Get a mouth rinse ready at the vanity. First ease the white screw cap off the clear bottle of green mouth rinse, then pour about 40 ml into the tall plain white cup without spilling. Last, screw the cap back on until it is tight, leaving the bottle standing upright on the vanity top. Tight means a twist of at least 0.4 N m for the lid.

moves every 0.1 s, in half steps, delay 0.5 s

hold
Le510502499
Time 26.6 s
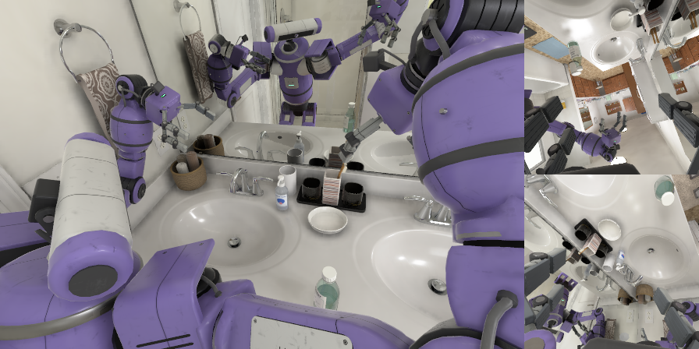C536 R549566355492588547407510465128e535563262 L450582423580548464546490588128e375630421

Le526506498
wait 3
R499520494499510512500 L519514482504508498500e494508497
R499542490496524526500 L541530462508518495494e484512495
R503562484495534537500 L560544445512524495500e474510498
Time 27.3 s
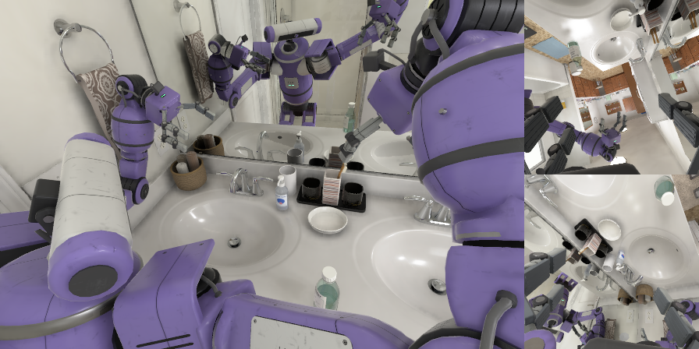C536 R549566355492588547407510465128e535563262 L450582423580548464546490588128e378631421

R502574480492538545497 L569554436513530493487e488512497
R500578478490540549500 L573558432517534491500e523524490
R502578480488542547495 L575558431523534486488
R502578480484540546500 L576558431531536483500
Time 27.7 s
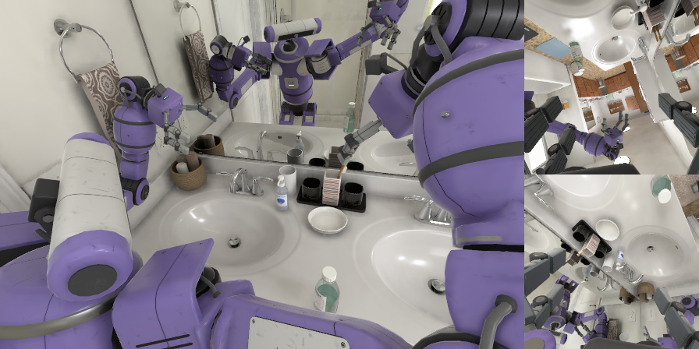C536 R549572354486588546403497476128e533562259 L456587417578548459553485583128e377632421

R500578478480538546497 L573558434539538483494
R500576478478538546500 L563550442547538482500
R500576480478538546500 L554542453551536482493
R500578480476536546500 L539532467555534481500
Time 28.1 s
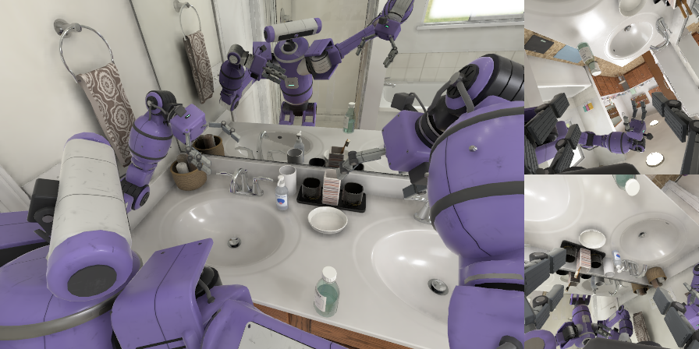C536 R549590350469583546408461508123e527562252 L472599402570549448570468564108e380636419

R500580478472534545496e513502515 L528524478557532481494
R500578480470532545500e518506521 L517518487557532485500
R500576480468532545500e522504528 L511512493555534487494
R502578480464530543500e527506534 L508508497555536489500
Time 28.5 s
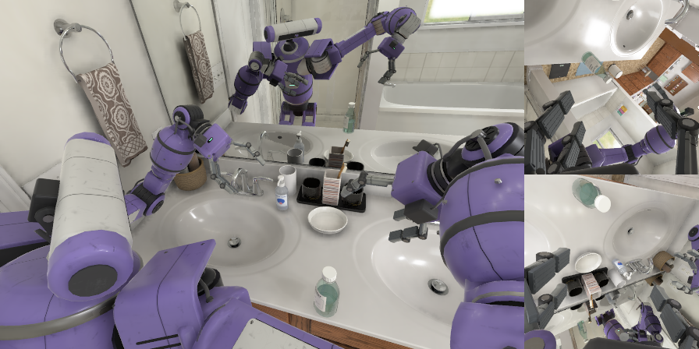C536 R549605346455577545430438537121e526560251 L484609392563558448577444531096e392638416

R500578480461528541497 L506506499553538489494
R500578480461528541500 L504506500551540492500e497448516
R500578480459526542500 L504504500550544494494
R500578478457524540500 L502504500548548494500
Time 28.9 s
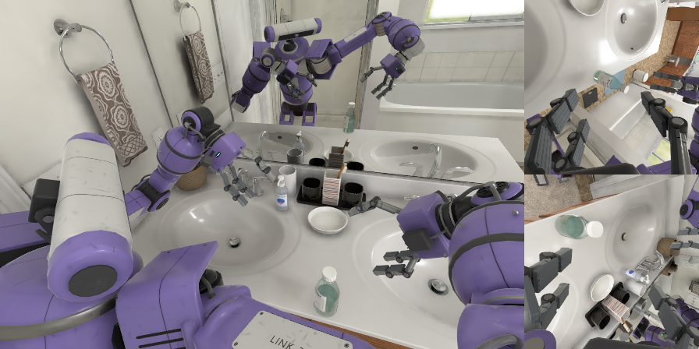C536 R549622341440568542468432565117e530561255 L489613388559570460571431483083e397633417

R502580480457522540497 L504506498544550494494
R500578480455520540500 L504504498540552495500
R500574480455518536500 L504502496536552495494e497452508
R501556484464512527500 L502502498528542498500
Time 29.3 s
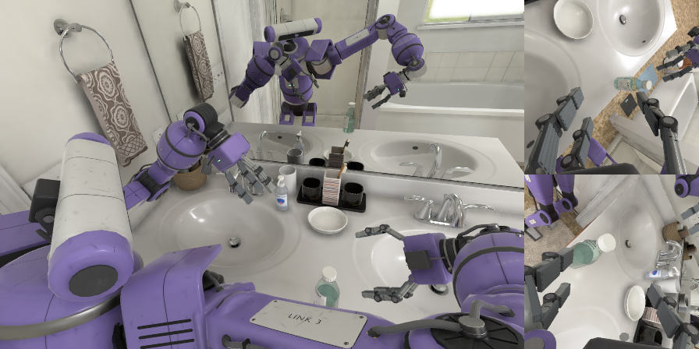C536 R549639336427558537505450587114e537565265 L490614388553580473553443437070e398623420

R499536490477506516500 L500500500518526498500
R498518496489504507500 L498500498508512499500
R498504500496502500497 L498500500
R500500500
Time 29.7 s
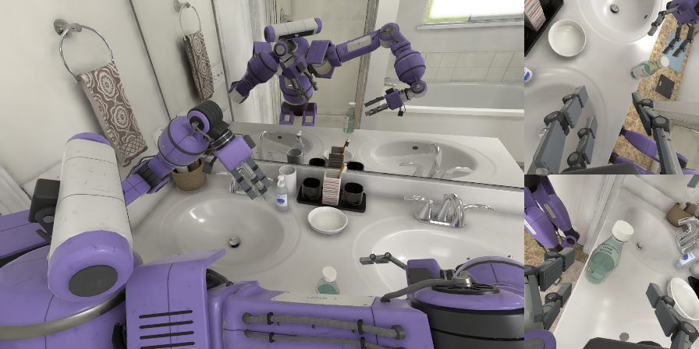C536 R550658331416544531531491595111e546574277 L491615387547586479516469406058e399615421

L500500500
hold
hold
hold
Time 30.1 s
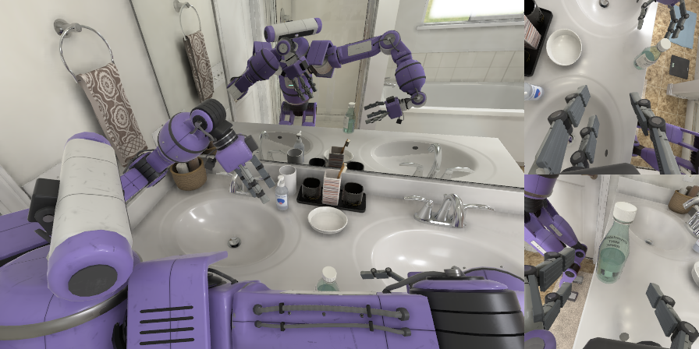C536 R549661330414542530534501594111e548578280 L491616387545587480508474404058e399612421

hold
R483508507
R463516513
R447524518
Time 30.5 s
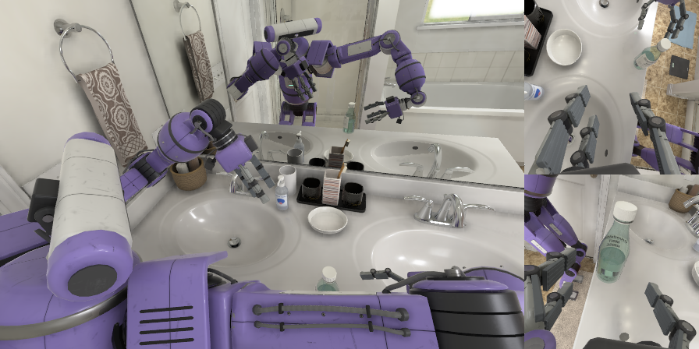C536 R550661330415543530533500594108e548578280 L491616387545587480508474404058e399612421

R438528521500500500489
R434530524
R438530523500500500479
R453522518
R469514511
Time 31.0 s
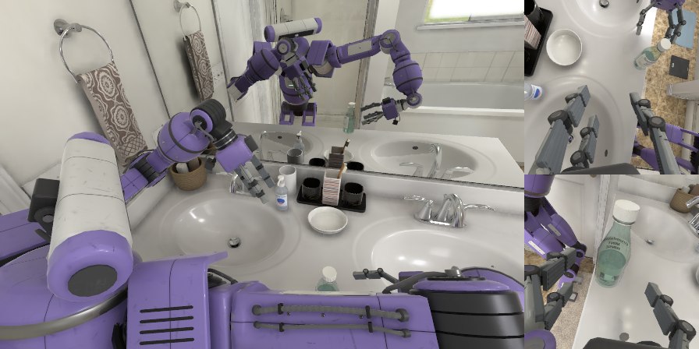C536 R543664333415543530533500594108e548577280 L491616387545587480508474404058e399612421

R486506503
R496502500
hold
R500500500500500500462
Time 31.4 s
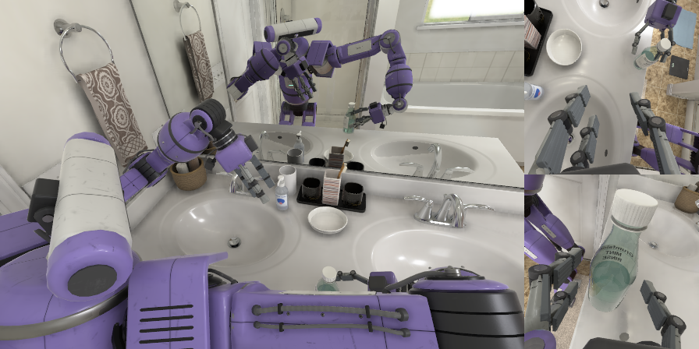C536 R529670338414542530533500594087e548578280 L491616387545587480508474404058e399612421

hold
hold
hold
hold
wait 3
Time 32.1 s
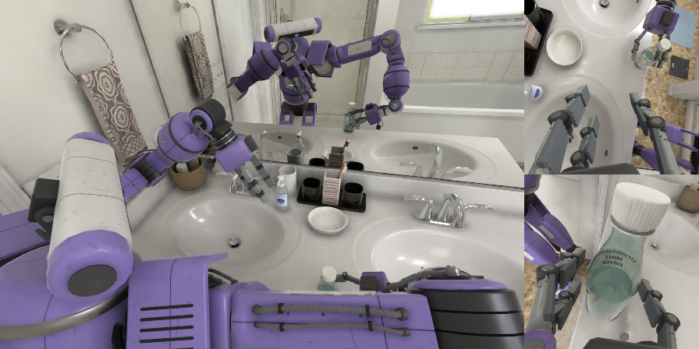C536 R527671338415542530533500594087e548578280 L491616387545587480508474404058e399612421

hold
hold
hold
hold
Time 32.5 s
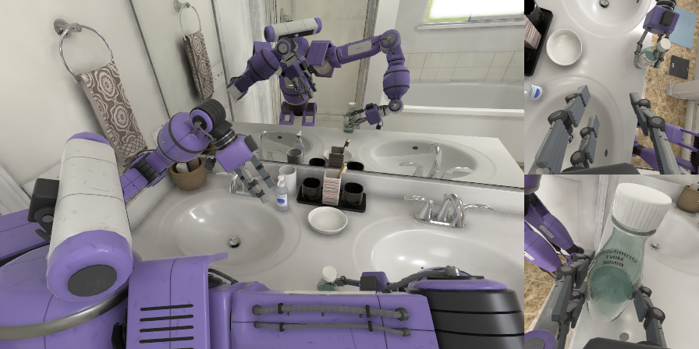C536 R527671338415542530533500594062e548578280 L491616387545587480508474404058e399612421

R500482500 L500500500500500500496
R497464506500500498500
R485454531497504488500e479468466
R469452559494510478500
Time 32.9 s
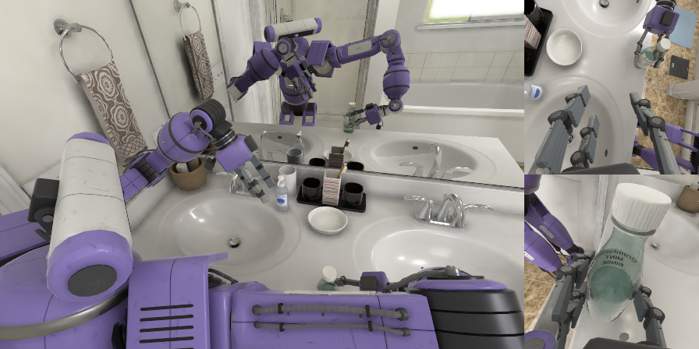C536 R527671338415542530533500594061e548578280 L491616387545587480508474404058e399612421

R460458576492512473500
R459472580491512471500
R457480582491514471500
R457486582491514471500 L502502500
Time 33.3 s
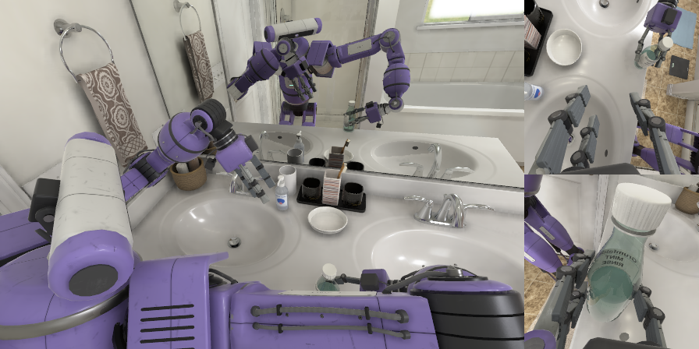C536 R526665341417546530534500594061e546574276 L491616387545587480508474404054e399612421

R461494584491514471500 L506512498
R467504581492512473500 L512522495
R477506564494510478500 L516528495
R487506541497508486500 L514526495
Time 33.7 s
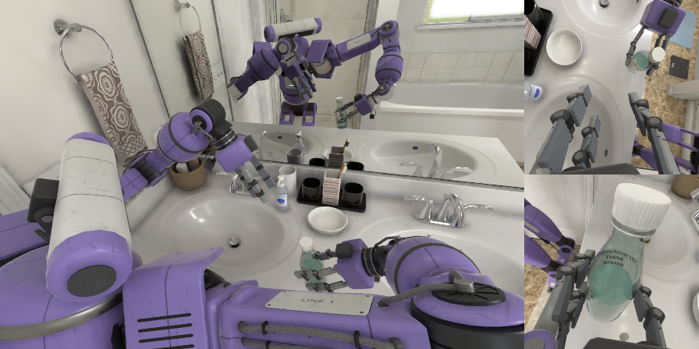C536 R518659356430563533541498591061e542568272 L491616387545587480508474404054e399612421

R496502518 L508516495
L502504496
R500500500
hold
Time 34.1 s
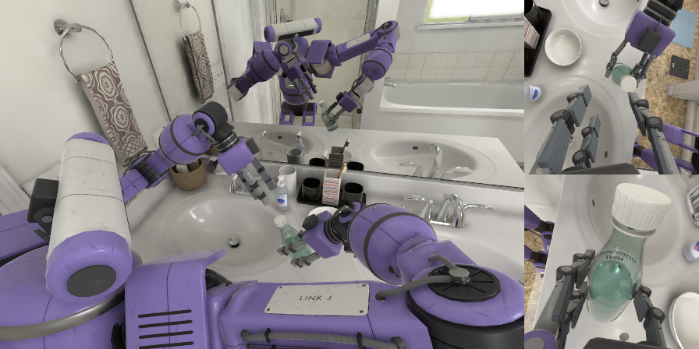C536 R510659374448579534549495587061e546571280 L493619386545587480508474404054e400615421

L502502500
L508514497
L514528495500500500497
L517534493
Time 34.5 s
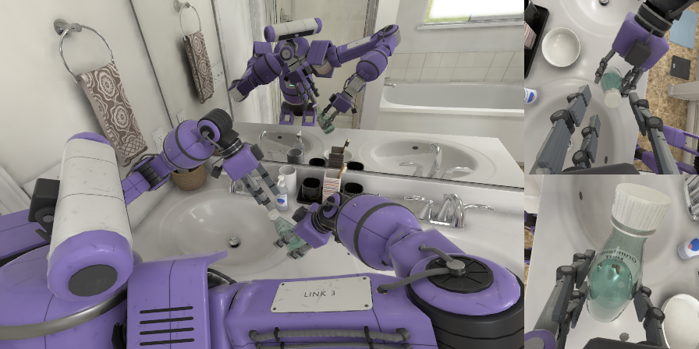C536 R509659377453581534551493586061e547572281 L494622386545587480508474404054e401616420

L517532493500500500492
L514524495
L508516495500500500460
L504508498500500500460
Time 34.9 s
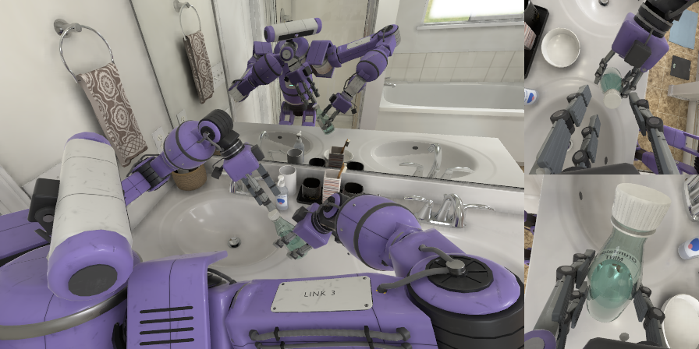C536 R509660378453581534551493586061e547572281 L495624385545587480508474404054e401617420

L500502500500500500462
hold
hold
hold
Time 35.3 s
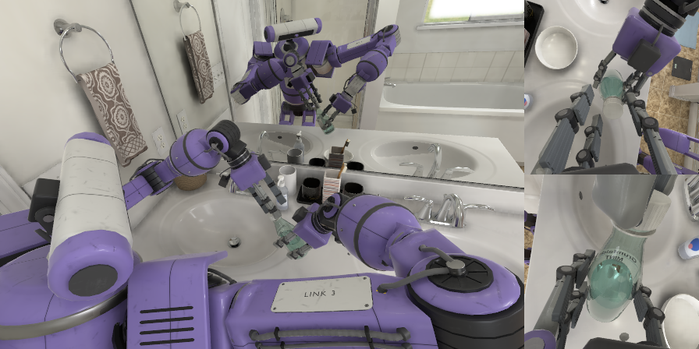C536 R509660378453581534551493586061e547572281 L499630384545587480508474404038e403620419

R500498500
L500500500494492501500
L500500502490482503500
L500502504485470507500
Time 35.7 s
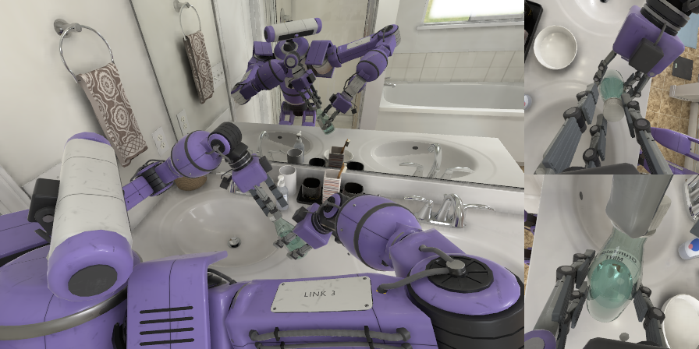C536 R509660377453581534551493586061e547572281 L499631384545587480508474404031e403620419

L501502506477458510500
L499502506469442513500
L497504506463428515500
L493506507457418518500
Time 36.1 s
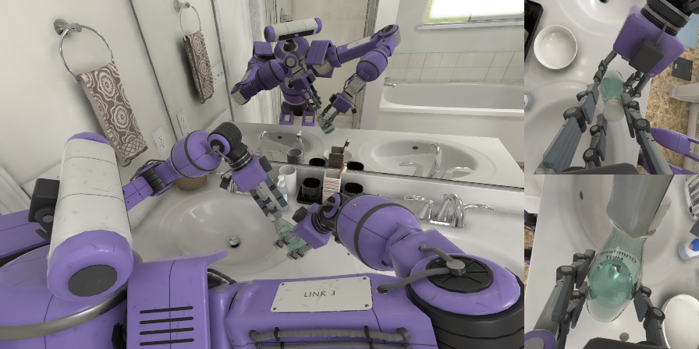C536 R509660377452581533550494587061e547573282 L499631384545587480511473404030e402621419

L490506505454412520500e498522496
L490506505452408520500e499524494
R500498500500500500500 L490506503450406522500e498522494
L488506501450404522500e498520494
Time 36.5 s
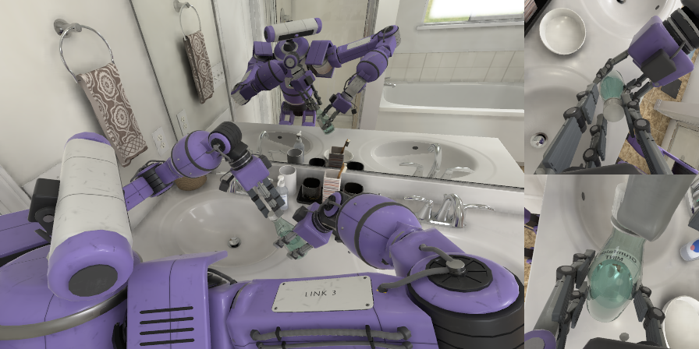C536 R509660378452581534550494586061e547572282 L499631385545587480551457426030e402622419

L488506497450404522500e499522494
L489506493450404522500e500516496
L491504491450404522500e487494507
L491502491450404522500
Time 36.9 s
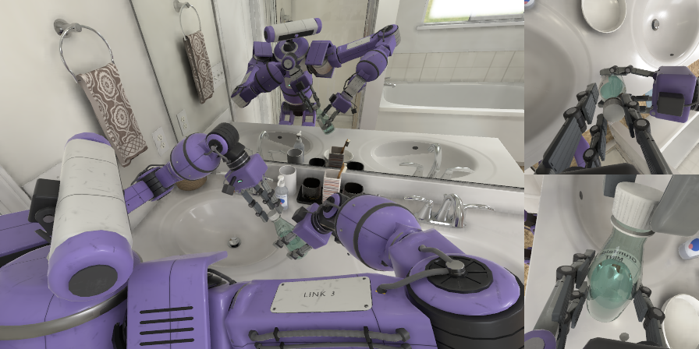C536 R509660377453581534551493586061e547572281 L496632387545587480588453495030e401626418

L491500489448404522500
L495500486448404522500
L499500486450404522500e498492504
L501498486450404522500e498488504
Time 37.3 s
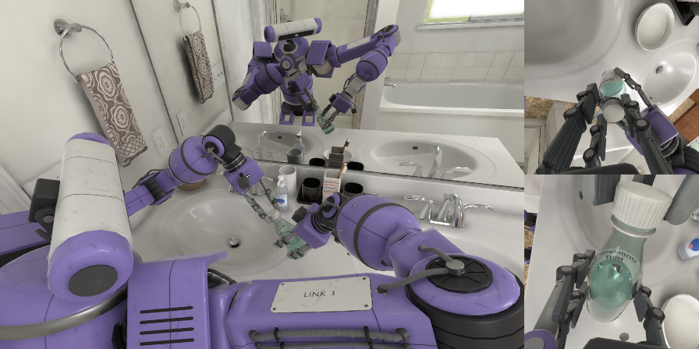C536 R509660377453581534551493586061e546572281 L494633385545587481569480570030e400629417

L501496488448404520500
L505496490448404520500
L507496489448404522500e504486504
L509494491450404522500e504480506
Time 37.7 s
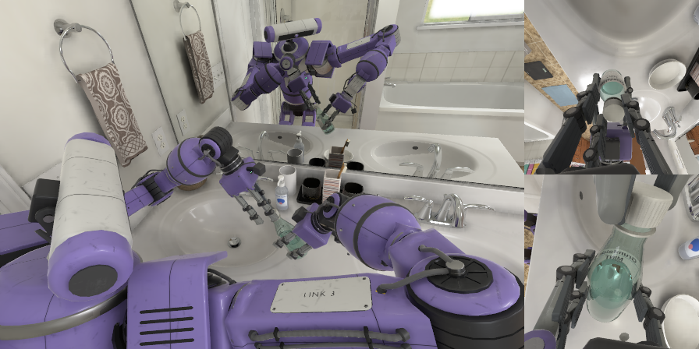C536 R509660377453581534551493586061e546572281 L493633383545587481503520598030e400629418

L509492493452408520500
L510494495457422518500
L508496497467440513500
L504500500483468507500
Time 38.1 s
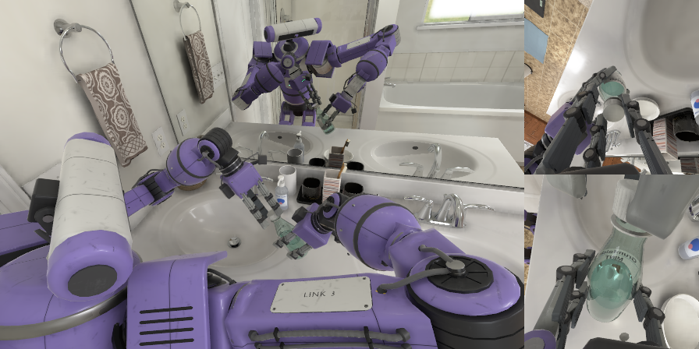C536 R509660377453581534551493586061e546572281 L494632381545587481435547559030e402627417

L502500500494490502500
L500500498
hold
L500500498496498500500
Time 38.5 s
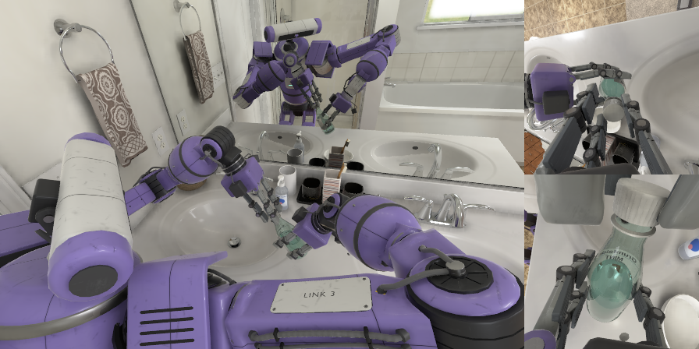C536 R509660377453581534551493586061e546572281 L495631380545587481411545497030e404627416

L502500500486480505500
L504496500479462508500e495482506
L502494500481464508500
L498490502486476505500
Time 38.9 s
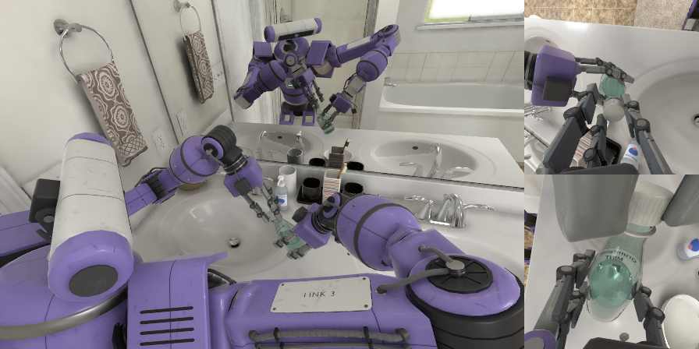C536 R509660377453581535551493586061e546572281 L496631380545587481411544491030e405627416

L492482505492488503500
R502498502 L487472507
R507494517496504496500 L483466507
R515486535491508493500 L483466507
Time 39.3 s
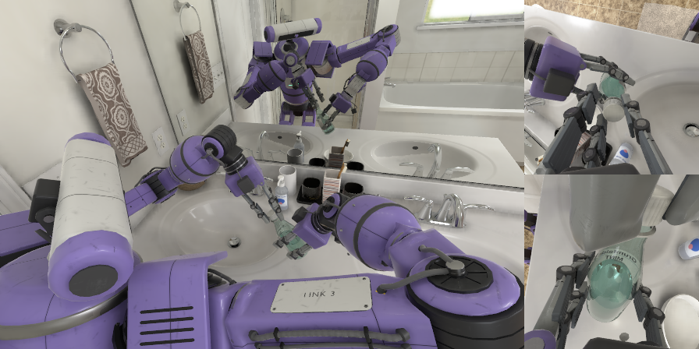C536 R509659378453581535551493586061e546572281 L496630380545587481413539471030e404625417

R525478560485514487500 L485470507e487470511
R535468583481520484500 L489480507e485468511
R540464593478524482500 L494490504
R542464593478524482500e519566605 L498496502
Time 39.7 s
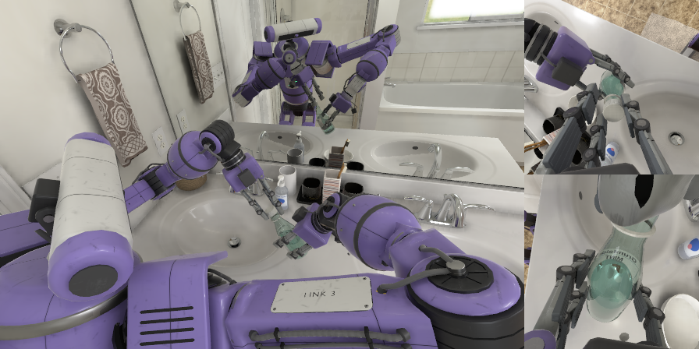C536 R509659378453582534551493586061e547573282 L494626381545587480415535462030e403622418

R546464590478524482500e506552618
R548464588478524480500e496536619
R540474591478522480500e481530632
R528480598478522480500e466518641
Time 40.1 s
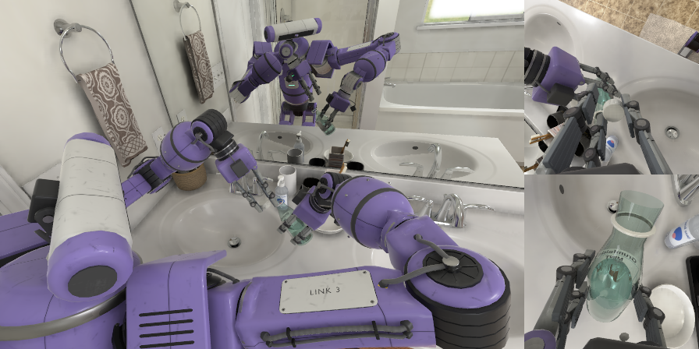C536 R516654393466590528561498579061e553585296 L491620382545587480415536462030e401617420

R517488605478522480500
R509492604478522480500
R503500582478518480500
R503500556480512480500
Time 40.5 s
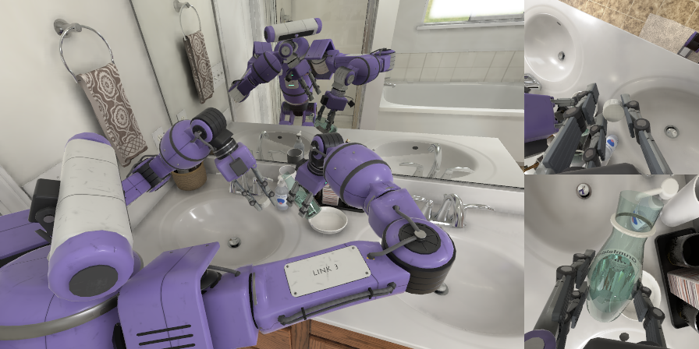C536 R526647412482597517574502567061e552595323 L491620382545587480415536462030e401617420

R502504526483506483500
R502508506485500487500
R504508498487498489500
R502504498489500493500
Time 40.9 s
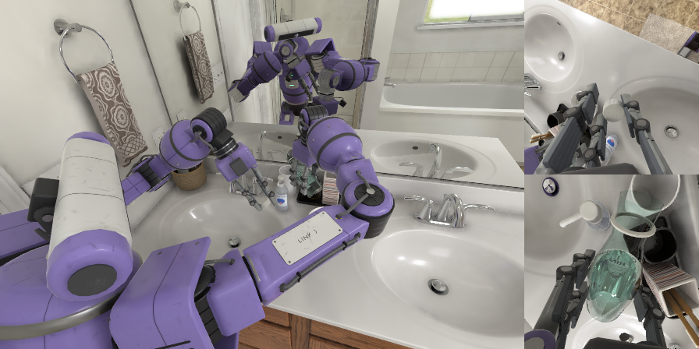C536 R530645436498600498585503553061e538596354 L491620383545587480415535462030e401616420

R500500498492500495500
hold
R500500500498500498500
hold
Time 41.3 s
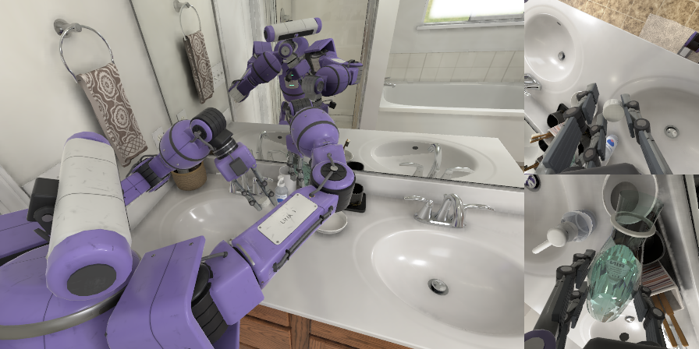C536 R530646439508599487586500551061e530595364 L491620382545587480415536462030e400617420

hold
hold
R500494498496500498500
R502492496492500495500e487488511
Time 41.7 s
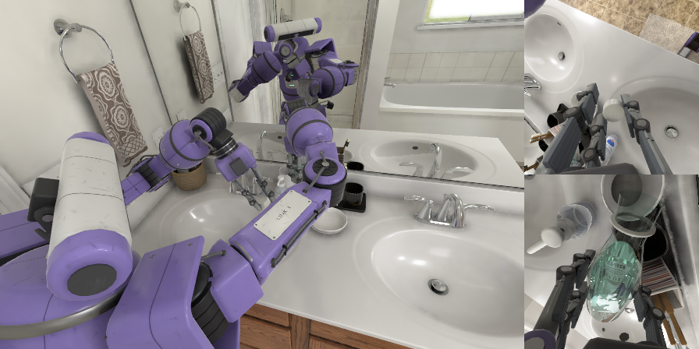C536 R530647439511598482586500551061e528595366 L491620382545587480415536462030e401617420

R502492496487500493500e479482516
R504490496487500493500e477484518
R504488496487500493500e477486516
R503492494489500493500e481488514
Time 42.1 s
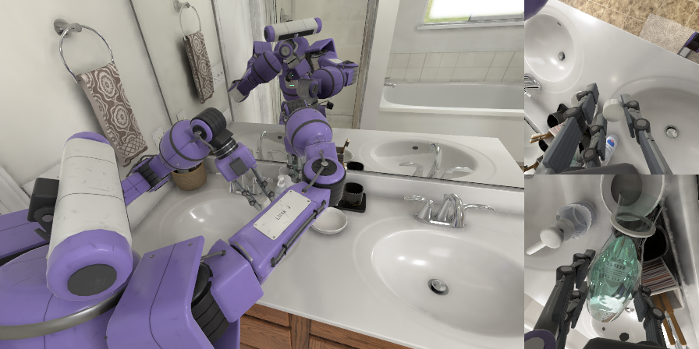C536 R530647439511598481586500550061e527595367 L491620382545587480415536462030e401617420

R503492494491500493500e485488511
R502492496e492484505
R500498498498500498500e496492500
Re496490502
